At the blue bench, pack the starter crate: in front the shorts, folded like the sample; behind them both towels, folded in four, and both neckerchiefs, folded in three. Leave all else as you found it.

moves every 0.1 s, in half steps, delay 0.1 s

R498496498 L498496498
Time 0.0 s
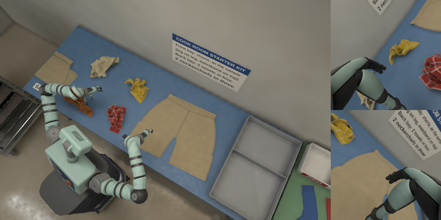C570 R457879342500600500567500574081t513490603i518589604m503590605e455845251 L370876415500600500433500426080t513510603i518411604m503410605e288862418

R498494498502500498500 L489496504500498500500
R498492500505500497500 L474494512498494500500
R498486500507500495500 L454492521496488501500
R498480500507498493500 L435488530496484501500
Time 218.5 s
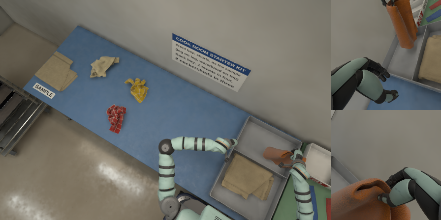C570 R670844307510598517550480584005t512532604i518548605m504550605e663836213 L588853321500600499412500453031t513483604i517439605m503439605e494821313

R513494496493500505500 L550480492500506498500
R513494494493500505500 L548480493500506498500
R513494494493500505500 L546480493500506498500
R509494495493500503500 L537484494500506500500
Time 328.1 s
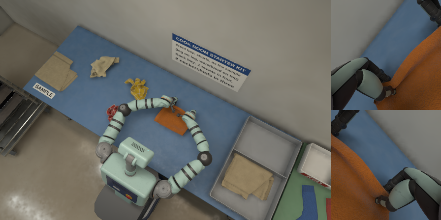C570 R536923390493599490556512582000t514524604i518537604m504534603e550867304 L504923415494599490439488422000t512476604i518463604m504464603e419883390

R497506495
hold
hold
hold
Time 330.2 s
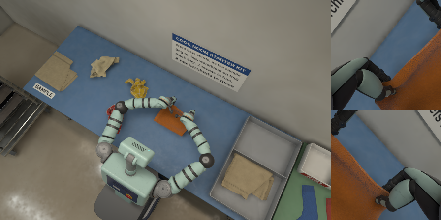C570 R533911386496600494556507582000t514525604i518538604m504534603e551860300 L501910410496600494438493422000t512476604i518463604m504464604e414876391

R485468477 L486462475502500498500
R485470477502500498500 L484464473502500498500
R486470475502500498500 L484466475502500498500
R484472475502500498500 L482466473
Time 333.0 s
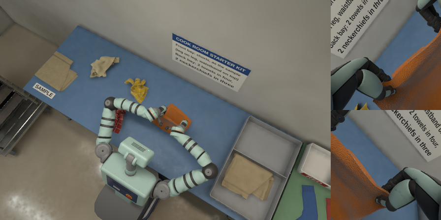C570 R519890362500600500556500583000t514525604i518538604m504534603e552844283 L486886385500600500438500421000t512476604i518463604m504464604e402856391

R504454503502498498500 L500462498
R506442503502496498500 L502452500504502499500
R507436505504496499500 L502448500504502499500
R507436507505496497500 L504448503505502497500
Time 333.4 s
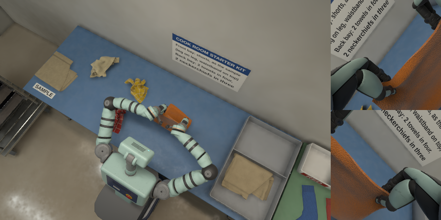C570 R521879363501600502554498584000t514525604i518538604m504534603e551841281 L487877385501600502437502422000t512476604i518463604m504464604e402852389

R509438509505496497500 L506446503
R509438509 L505444505504502499500
R509440509505496497500 L505444507505500497500
R511440510507496495500 L507442507507500495500
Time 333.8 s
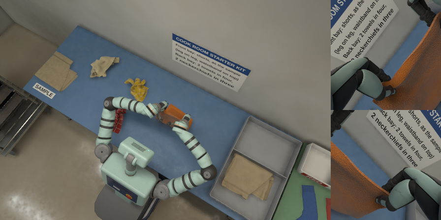C570 R523865366503600505551494586000t514525604i518538604m504534603e549838281 L488865387503600505437506423000t512476604i518463604m504464604e404846386

R512440512507496495500 L509440509509502495500
R512440512507496495500 L510440514507502495500
R512440514507498495500 L512440516507500495500
R514440516507498495500 L513440518509500495500
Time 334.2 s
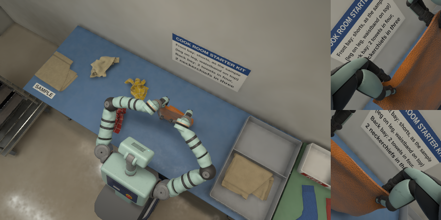C570 R526854369505599510549489586000t514525604i518538604m504534603e548836282 L491854390506599509436511424000t512475604i518462604m504464604e406843384

R514442516507496495500 L513440518509502495500
R514442516509496493500 L513442518507502495500
R516442517509496493500 L513444518509502493500
R515444519511498492500 L515444519511500494500
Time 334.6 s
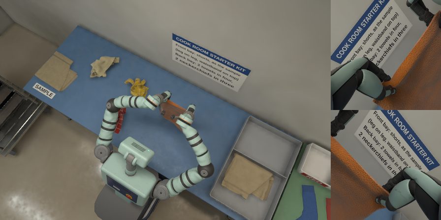C570 R530840374509598516546482587000t514525604i518539604m504534603e544833285 L495840395510598516436518425000t512475604i518462604m504464604e412838380

R517446521511498492500 L515444521513500494500
R517446521511498492500 L515446523513502492500
R517446523511498492500 L517446523513502492500
R517448523511498492500t503533484 L517450523513502492500
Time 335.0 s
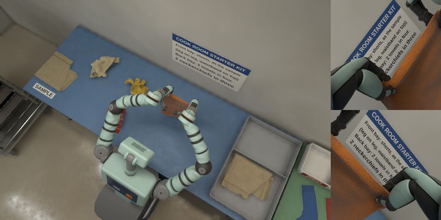C570 R534829380514596524543472586000t514526604i518539604m504534603e541831289 L500829400514596524436527428000t512475604i518462604m504464604e417835375

R513458518511498494500 L513458520511500494500
R508470513509498495500 L508468513507500495500
R503484505 L503482505505500497500
R500492500
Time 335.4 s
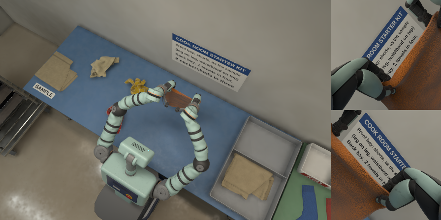C570 R537823383517594529541467585000t514526604i518539604m504534603e539831292 L502822404517594528437533429000t512475604i518462604m504464604e421834372

L496498499
hold
hold
hold
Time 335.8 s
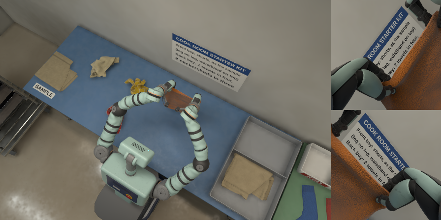C570 R537822383517594529541466585000t514526604i518539604m504534603e539831292 L502822404517594529437534430000t512475604i518462604m504464604e421834372

hold
hold
hold
hold
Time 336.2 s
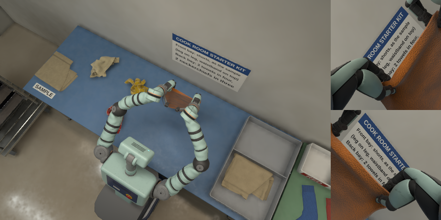C570 R537822383517594529541466585000t514526604i518539604m504534603e539831292 L502822404517594529437534430000t512475604i518462604m504464604e421834372

hold
hold
hold
hold
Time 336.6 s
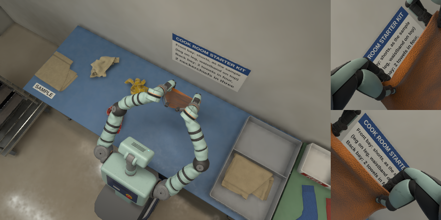C570 R537822383517594529541466585000t514526604i518539604m504534603e539831292 L502822404517594529437534430000t512475604i518462604m504464604e421834373

hold
hold
hold
hold
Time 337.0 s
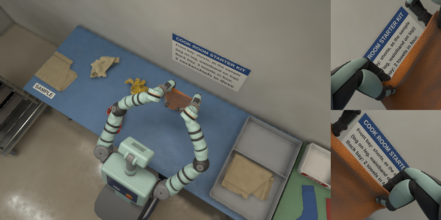C570 R537822383517594529541466585000t514526604i518539604m504534603e539831292 L502822404517594529437534430000t512475604i518462604m504464604e421834372

hold
hold
hold
hold
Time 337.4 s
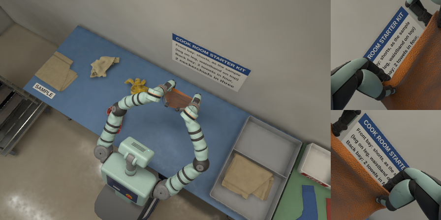C570 R537822383517594529541466585000t514526604i518539604m504534603e539831292 L502822404517594529437534430000t512475604i518462604m504464604e421834372

hold
hold
hold
hold
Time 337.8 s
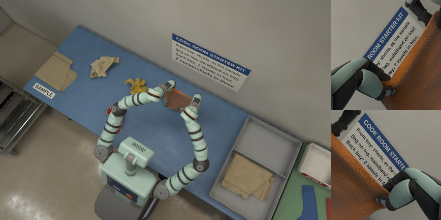C570 R537822383517594529541466585000t514526604i518539604m504534603e539831292 L502822404517594529437534430000t512475604i518462604m504464604e421834372

hold
hold
hold
hold
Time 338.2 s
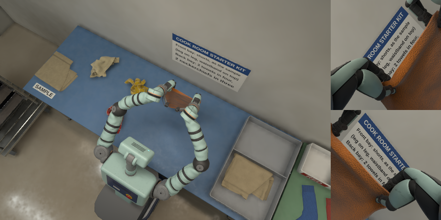C570 R537822383517594529541466585000t514526604i518539604m504534603e539831292 L502822404517594529437534430000t512475604i518462604m504464604e421834372

hold
hold
hold
hold
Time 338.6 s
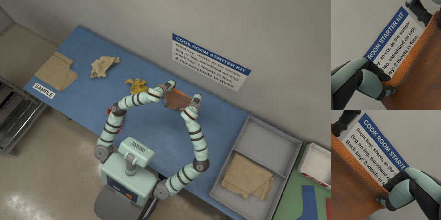C570 R537822383517594529541466585000t514526604i518539604m504534603e539831292 L502822404517594529437534430000t512475604i518462604m504464604e421834372

hold
hold
hold
hold
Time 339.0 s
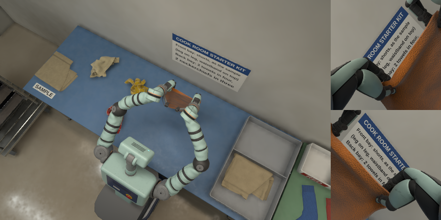C570 R537822383517594529541466585000t514526604i518539604m504534603e539831292 L502822404517594529437534430000t512475604i518462604m504464604e421834372

hold
hold
hold
hold
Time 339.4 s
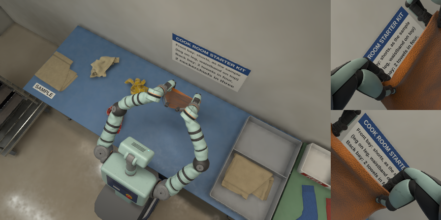C570 R537822383517594529541466585000t514526604i518539604m504534603e539831292 L502822404517594529437534430000t512475604i518462604m504464604e421834372

hold
hold
hold
hold
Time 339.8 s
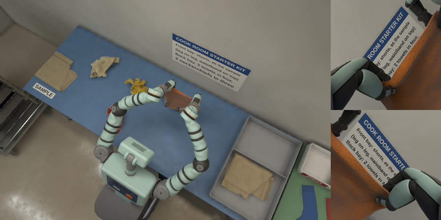C570 R537822383517594529541466585000t514526604i518539604m504534603e539831292 L502822404517594529437534430000t512475604i518462604m504464604e421834372

B500498500
B500493500
B500486500
B500478500
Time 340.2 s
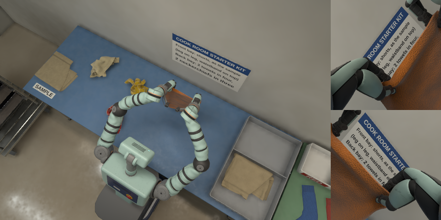C570 R538822383518594529541466585000t514526604i518539604m504534603e540831291 L503822404518594529438534430000t512475604i518462604m504464604e422834372

B500470499
B500463499
B500457499
B500451499
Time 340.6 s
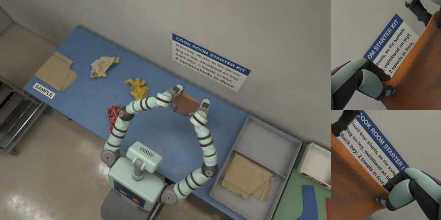C570 R551822375517594529541466584000t514526604i518539604m504534603e551831284 L516822396518594529437534430000t512475604i518462604m504464604e433834365

B500446499
B500442499
B500438499
B499434499
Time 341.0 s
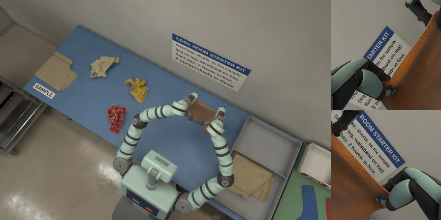C570 R572822362518594529542466584000t514526604i518539604m504534603e571831272 L537822383518594529437534430000t512475604i518462604m504464604e453834353

B499432498
B500431498
B500430499
Li496522486 B500430499
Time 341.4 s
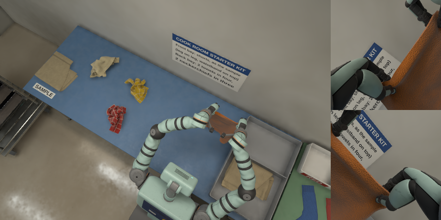C570 R599822345518594529542466584000t514526604i518539604m504534603e596831256 L564822366518594529437534430000t512475604i518462604m504464604e479834338

B500431499
B500432499
B500436498
B500439498
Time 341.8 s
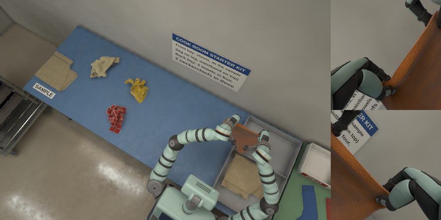C570 R626822329518594529542466584000t514526604i518539604m504534603e623831239 L591822350518594529436534430000t512475604i518462604m504464604e506834321

B500443499
B499449499
B499455499
B500460499
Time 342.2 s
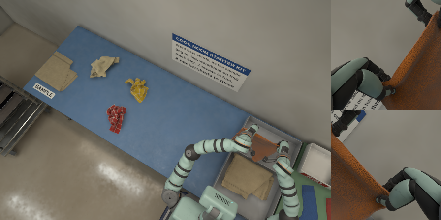C570 R647822315518594529543466584000t514526604i518539604m504534603e644831225 L613822337518594529436534431000t512475604i518462604m504464604e528834308

B500466500
B500474500
B500481500
B500489500
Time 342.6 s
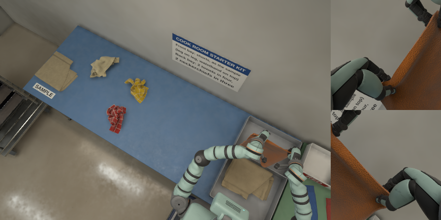C570 R659822308518594529543466584000t514526604i518539604m504534603e657831217 L625822329518594529436534431000t512475604i518462604m504464604e541834300

hold
hold
hold
hold
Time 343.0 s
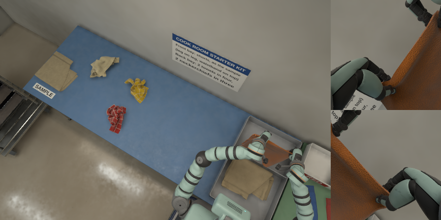C570 R659822307518594529543466584000t514526604i518539604m504534603e660831216 L625822329518594529436534431000t512475604i518462604m504464604e543834298

hold
hold
R496496497
hold
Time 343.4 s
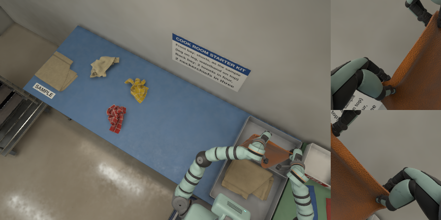C570 R660822307518594529543466584000t514526604i518539604m504534603e660831216 L625822328518594529436534431000t512475604i518462604m504464604e543834298

hold
hold
hold
hold
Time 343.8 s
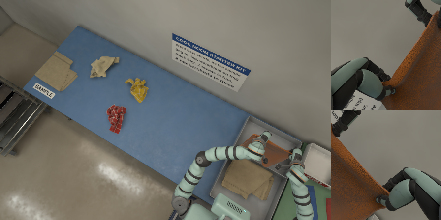C570 R660822307518594529543466584000t514526604i518539604m504534603e660831216 L625822328518594529436534431000t512475604i518462604m504464604e543834298

hold
hold
hold
hold
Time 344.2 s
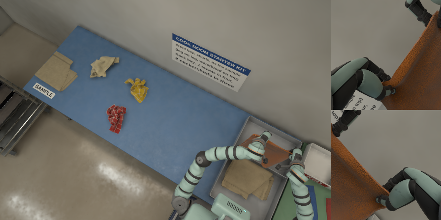C570 R660822307518594529543466584000t514526604i518539604m504534603e660831216 L625822328518594529436534431000t512475604i518462604m504464604e543834298

hold
hold
hold
hold
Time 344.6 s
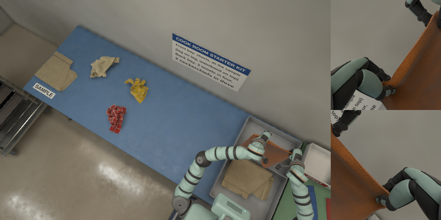C570 R660822307518594529543466584000t514526604i518539604m504534603e660831216 L625822328518594529436534431000t512475604i518462604m504464604e543834298

hold
hold
hold
hold
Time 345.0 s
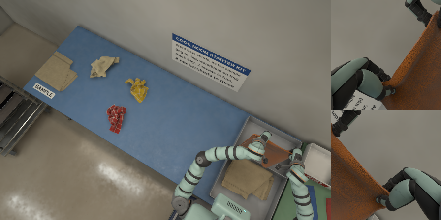C570 R660822307518594529543466584000t514526604i518539604m504534603e660831216 L625822328518594529436534431000t512475604i518462604m504464604e543834298

hold
hold
hold
hold
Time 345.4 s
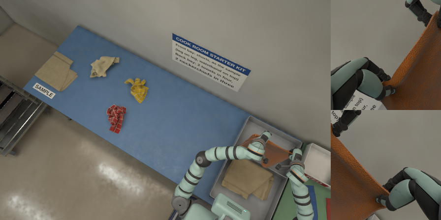C570 R660822307518594529543466584000t514526604i518539604m504534603e660831216 L625822328518594529436534431000t512475604i518462604m504464604e543834298

hold
hold
hold
hold
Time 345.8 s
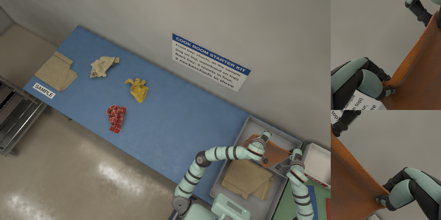C570 R660822307518594529543466584000t514526604i518539604m504534603e660831216 L625822328518594529436534431000t512475604i518462604m504464604e543834298

hold
hold
hold
hold
hold
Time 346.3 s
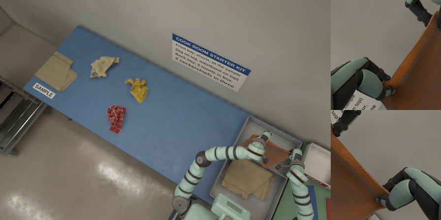C570 R660822307518594529543466584000t514526604i518539604m504534603e660831216 L625822328518594529436534431000t512475604i518462604m504464604e543834298

R508500503 L506500503
R519504507498500500500 L515504506498500502500
R529512511498498502500 L525512510498498502500
R532518513497498504500 L530516513498498502500
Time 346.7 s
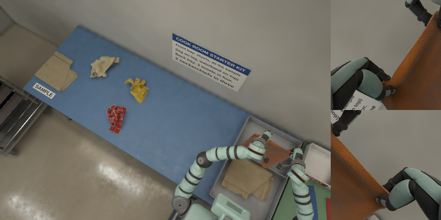C570 R662823308518594528543467584000t514526604i518539604m504534603e660832217 L628823330517594528436532430000t512475604i518462604m504464604e547834296

R529520509495498503500 L527522508495498503500
R522524501491498503500 L520524501493500505500
R514528498489500506500 L514528498489500506500
R513530496487500508500 L510532498487500506500
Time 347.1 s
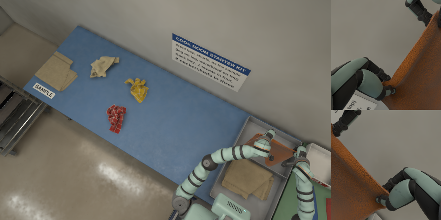C570 R668828310515596524542472586000t514526604i518539604m504534603e661834218 L634828332514596524436528428000t512475604i518462604m504464604e552836293

R513536496487500508500 L509536497487500508500
R510540498487500508500 L509540497487500508500
R507534497489500506500 L505536495489500506500
R503524496491500505500 L499526494493500505500
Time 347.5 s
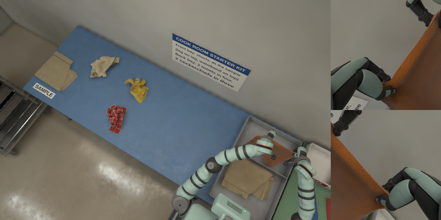C570 R671837310508599515544483588000t514526604i518539604m504534603e662837220 L637837331509599514435516426000t512475604i518462604m504464604e558838290

R499510496 L497512495
L494500497498500500500
hold
L494498497
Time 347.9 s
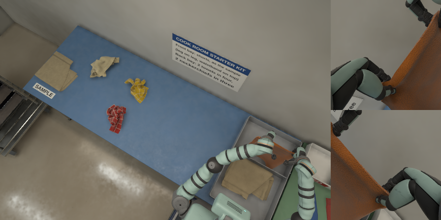C570 R672841309506599511544488589000t514526604i518539604m504534603e663838220 L638841331506599511435512425000t512475604i518462604m504464604e559839291

hold
hold
hold
hold
